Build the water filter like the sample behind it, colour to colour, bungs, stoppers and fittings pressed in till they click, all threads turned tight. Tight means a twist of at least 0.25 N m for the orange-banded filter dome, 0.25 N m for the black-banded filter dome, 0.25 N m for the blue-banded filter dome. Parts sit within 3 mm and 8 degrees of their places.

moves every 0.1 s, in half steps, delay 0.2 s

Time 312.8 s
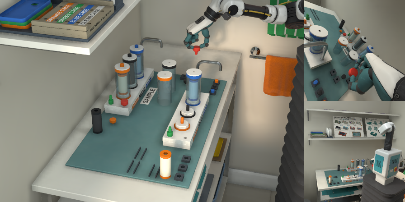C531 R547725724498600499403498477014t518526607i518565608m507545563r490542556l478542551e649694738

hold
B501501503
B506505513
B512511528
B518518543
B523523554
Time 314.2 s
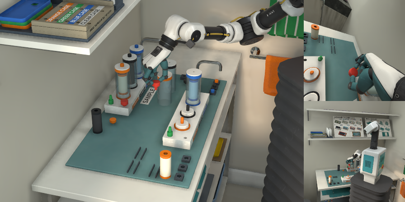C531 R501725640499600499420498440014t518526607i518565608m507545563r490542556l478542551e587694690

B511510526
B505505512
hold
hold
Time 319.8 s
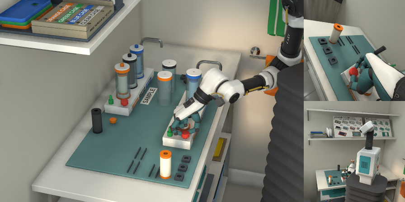C531 R531757614499600497403498477013t517528606i517567608m507545563r490543556l478542551e624716661

R498528499
R497500497500500500500
R495498498501500498500t505530483i508465478
hold
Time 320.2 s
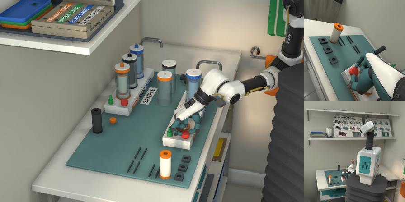C531 R531758614498600497403498477013t517529605i517568607m507545563r490543556l478542551e624716661

Rt505531481i508466477
hold
hold
R499498497
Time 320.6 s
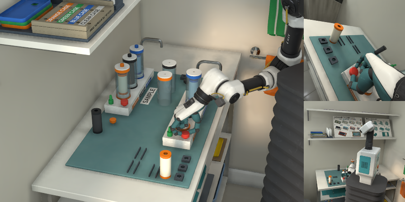C531 R531757614499600497403499476013t517529606i517567608m507545563r490543556l478542551e624716661

hold
hold
hold
hold
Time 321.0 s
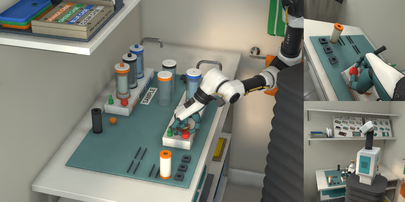C531 R531757614499600497403499476012t518529606i517568608m507545563r490543556l478542551e624716661

R499498497
hold
hold
hold
R499498497
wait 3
Rt502524486i506471483
R497500497t500509496i502489496
R495502498501500498500t500499500i500501500
Rt500497500i500504500
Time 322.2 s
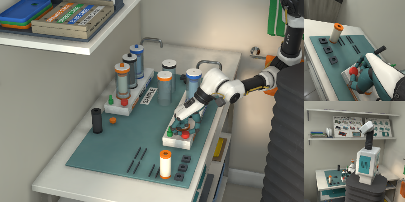C531 R531757614499600497403498476012t518529607i517568608m507545563r490543556l478542551e625716661

Rt499496500i499507500
Rt496487502i498513501m500499505r500498503l500500503
R499500497t496485501i499509499m500500506r500497504l500499503
Rt498491500i499505499m500500506r500499505l501498506
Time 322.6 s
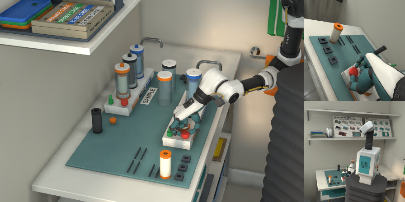C531 R531757614500600497403499476019t518525607i517572608m507545563r490543556l478542551e624716661

Rt501498499i500500499m500500506r500499503l500499504
Rt501502499l500500503
R501496498m500499504r500500502l500500502
R501486498r500500502
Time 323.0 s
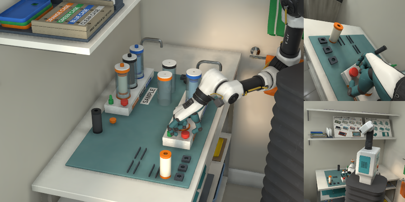C531 R531758614500600497403499476033t515514607i516579608m507544571r490541561l478540557e624716661

R500474496
R494458484500492500500r500500502l500500501
R487446466500482500500r500500502
R474446440502466501500r500500502
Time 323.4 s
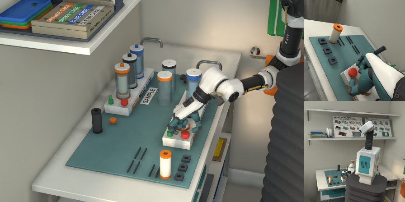C531 R531755614500600497403499476031t516515607i516579608m507544574r490541563l478540558e622716661

R466458419502454501500r500500502l501499501
R458466407502446501500
R457468404502444501500
R458472402501442503500
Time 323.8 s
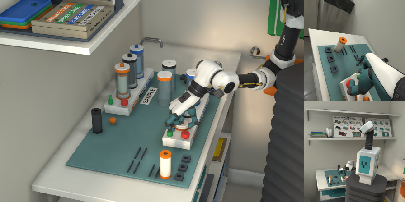C531 R525745602500600498412499453031t516515607i516579608m507544574r490540566l479539559e611719651

R461478406499442502500
R463496411499446502500
R467510422499452502500
R478516442499466502500
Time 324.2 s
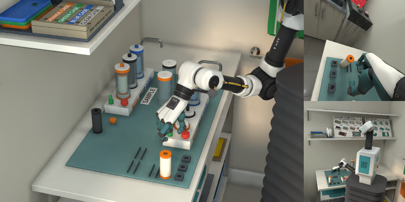C531 R517741583500600499437499423031t516515607i516579608m507544574r490540566l479539560e596718635

R486510463499478502500
R495504482
hold
hold
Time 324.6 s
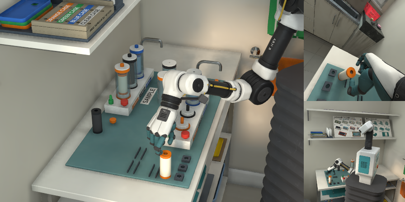C531 R512744573499600499455498411031t516515607i516579608m507544574r490540566l479539560e591716627

hold
hold
hold
R504498502
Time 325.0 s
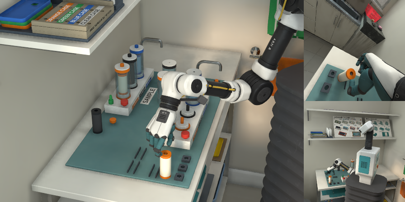C531 R512744573499600498455498411031t516515607i516579608m507544574r490540566l479539560e591716627

hold
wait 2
R503502499t500499501i500501501
R502508501
R503518499
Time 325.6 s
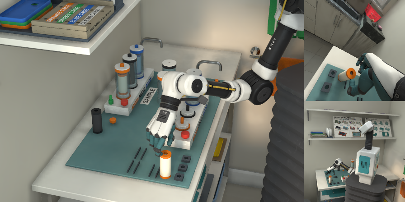C531 R512744573499600498455498411031t516515607i516579608m507544574r490540566l479539560e591716628

R503524499
R503522499
R502514501
R503506499
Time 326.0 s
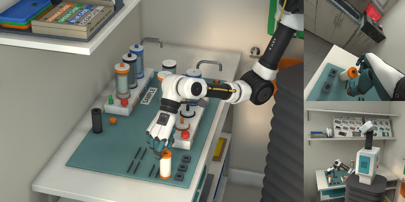C531 R512749573499600498455498411032t516515608i516579609m507544574r490540566l479539560e592717628

R503500499
hold
hold
hold
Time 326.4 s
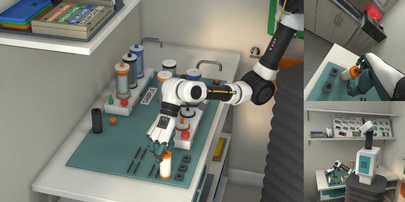C531 R512750573499600498455498411032t516515608i516579609m507544574r490540566l479539560e593717628

Rt501504498i501494499
Rt502512498i502488499
Ri501489499
Rt501511500i501488500
Rt500503501i500499500
Rt499498499i501496498m500500499r500500499l500500499
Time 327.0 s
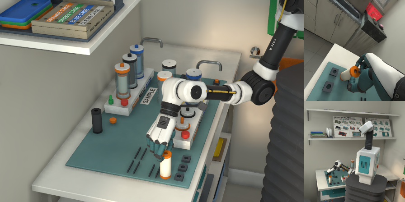C531 R512750573499600498455498411018t517524607i517569608m507544574r490540566l479539560e593717628

Rt500503497i502492495m500500497r500500497l500500497
Rt500506497i502489495l501500497
R502496501t500508497i501492496m500500497r500500497
R503484503500502500500t500511496i501488496m500500497r500500497l501501497
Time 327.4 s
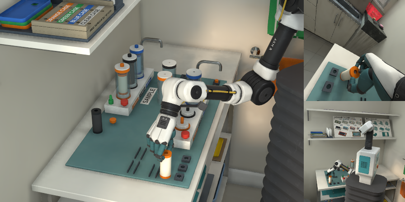C531 R512750573499600498455498411018t517523606i518568607m507544571r490540564l479539557e593717628

R505470509500508500500m500500497
R511458529500524500500t500510497i502488496m500500497r500500497
R517456551500540500500m500500497r500500497l500500498
R523456572501554498500
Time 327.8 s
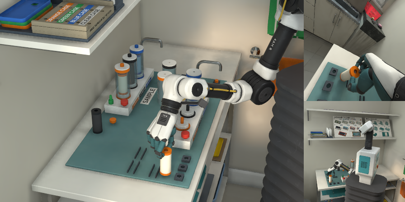C531 R513746576499600498449498414017t517524607i517568608m507544568r490540561l479540555e594717630

R524458579500560500500t500510496m500500497r500501497l500500498
R525458581500562500500
R524460579498562499500
R524460579498562499500m500501498r499501499l500501499
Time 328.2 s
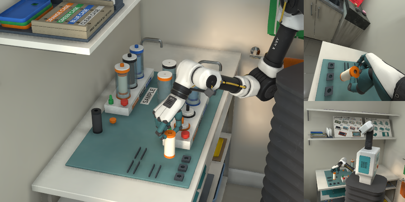C531 R517739589499600498423498436017t517524607i517568608m507544565r491541558l479540553e600719638

R523460580500564500500
R523462580501564498500
R523464580501564498500r500501499l500501499
R524474583500564500500
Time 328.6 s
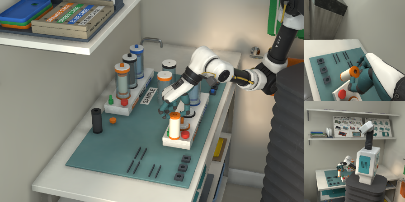C531 R521731605498600498404498474018t517524607i517568608m507545563r490542557l479541552e606719649

R524486583500564500500
R523496580500562500500
R520500573501558498500
R516504553501544498500
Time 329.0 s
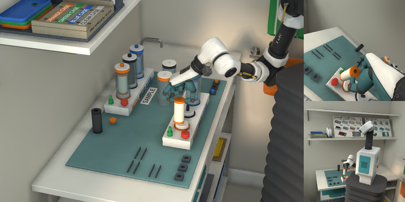C531 R526727624497600497403498522018t517524607i517568608m507545563r490542556l478542551e610715662

R509506533502528501500
R504502515502514501500
R503500503
hold
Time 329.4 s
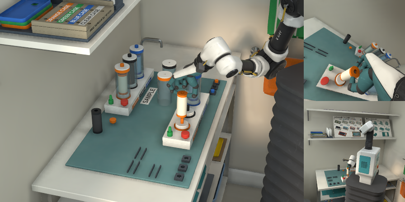C531 R529728632497600498410498544018t517524607i517568608m507545563r490542556l478542551e611713668

hold
hold
R500498496
R499498493
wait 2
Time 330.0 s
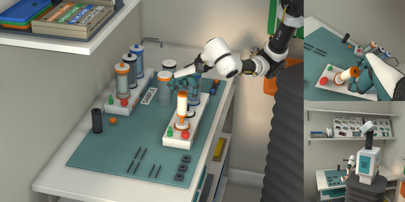C531 R529728632497600498410498544018t517524607i517568608m507545563r490542556l478542551e611713667

hold
R502498496
R501500498501500498500
R503504499499500497500
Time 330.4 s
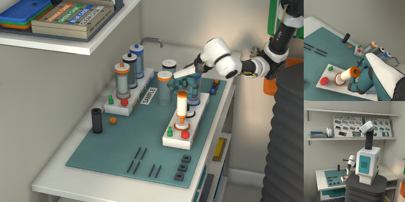C531 R529728632497600498410498544018t517524607i517568608m507545563r490542556l478542551e611713667

R503506499499500497500
R503508497
R502508496
R502510496
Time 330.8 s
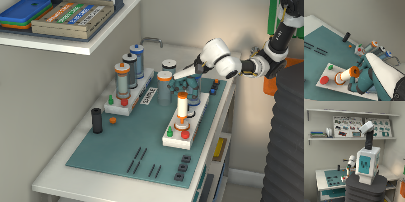C531 R529730632498600498410499544018t517524607i517568608m507545563r490542556l478542551e611713668

R499510497
R499510497
R499510497
R502510496
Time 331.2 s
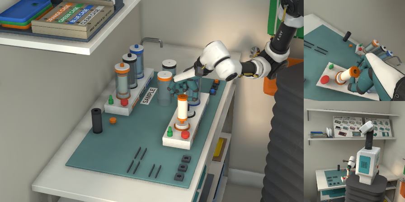C531 R529732632498600498410499544018t517524607i517568608m507545563r490542556l478542551e612713667

R502510496
R502510496
R501510498
R501508498
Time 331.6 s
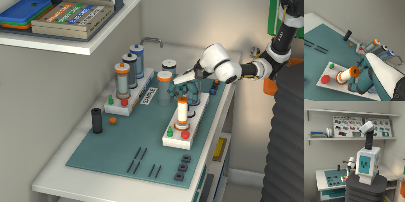C531 R529735632498600498410499544018t517524607i517568608m507545563r490542556l478542551e614714666

R501508498
R500506496
R500504496
hold
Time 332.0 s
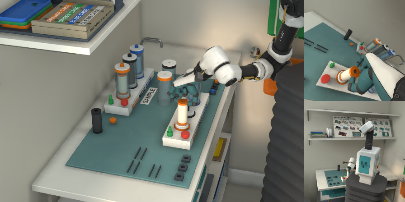C531 R529737632498600498410499544018t517524607i517568608m507545563r490542556l478542551e615714666

hold
Rt500508497i502490496
Rt500503499i501497499
Rt500499500i500501500
Rt499496500i499503500
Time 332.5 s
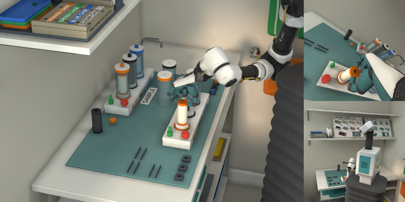C531 R529737632498600498410499544018t517524607i517568608m507545563r490542556l478542551e615714666

Rt499494501i499505500
Rt497491501i498510499m500499505r500500503l500498504
Rt499495500i499507499m500498507r500499504l500499503
Rt500498499m500498508r500498507l501498506
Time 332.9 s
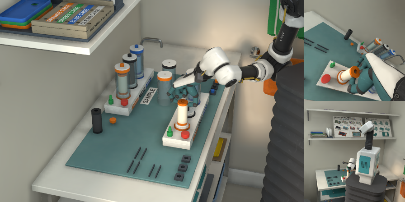C531 R529738632498600498410500544026t516518607i516574608m507544563r490542556l478541551e615714666

R501494498t501501499m500500506r500500504
R501486498i500499500m500501505r500500504l500500503
R499472497r500500502l500500502
R490450498500498500500r500500502l500500502
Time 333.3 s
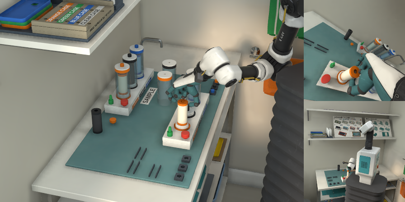C531 R529737632498600498410500544029t516516607i516578607m507543572r490541563l479539557e615714666

R479438504501494498500r500500502
R453448512501486498500r500500502
R428466518503478499500r500499501
R409490523502472501500r500499501
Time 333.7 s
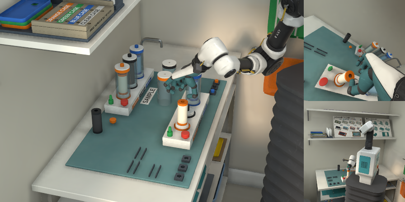C531 R525727634499600498408500540029t516516607i516577607m507544574r490541565l478539559e604707676

R403510525500470500500
R403532525500470500500
R406548524500472500500
R411558524499472502500
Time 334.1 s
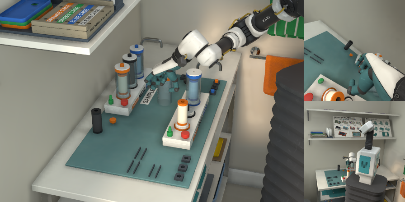C531 R506728640500600499402500521029t516516607i516577607m507544574r490540566l478539559e589688691

R412562524501472503500
R412564524501472503500
R413564523501472503500
R413566523501472503500
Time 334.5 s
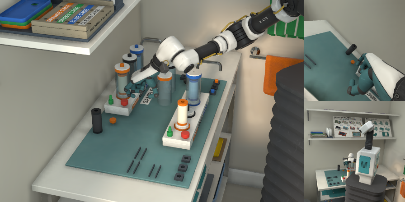C531 R488740645500600499400500503029t516516607i516577607m507544574r490540566l478539559e585694683

R416568522502474501500
R426570519502476501500
R438568516501480503500
R456558511501484503500
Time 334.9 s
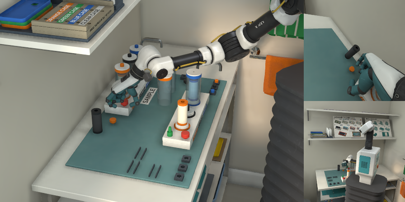C531 R471754650501600499401501485029t516516607i516577607m507544574r490540566l478539559e574698668

R472538503501490503500
R490520498502494501500
hold
hold
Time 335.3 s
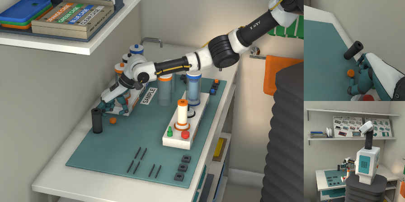C531 R464762652500600499403500478029t516516607i516577607m507544574r490540566l478539559e567697659

hold
hold
hold
R505494498
hold
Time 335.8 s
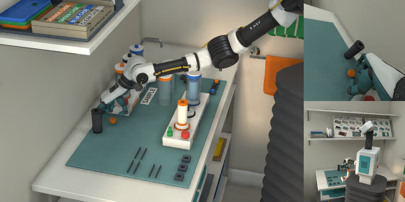C531 R464763652500600500403500477029t516516607i516577607m507544574r490540566l478539559e566697657

hold
hold
R502500501501500503500t500503500
R502504501t500509499i501491498m500500499r500500499
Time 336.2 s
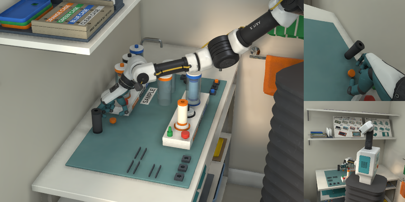C531 R464763652500600500403500477029t516516607i516577607m507544574r490540566l478539559e566697658

R502510501t501503500i501495500m499500500r499500500
R503512499t501510497i501490497m500500499r500500499
R503512499t502520492i503482492m500500497r500500497l501500498
R503510499t500501500i500497500m500499500r501500500l501500500
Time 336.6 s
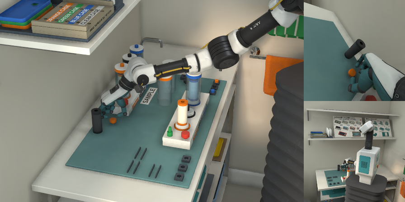C531 R464765653499600500403499477020t517522606i517571606m506544574r490540566l478539559e566697656

Rt500493502i499507503m500500501r500500501l500500501
Rt500486505
Rt500490503i499509503
Rt500496501i500503501m500500501
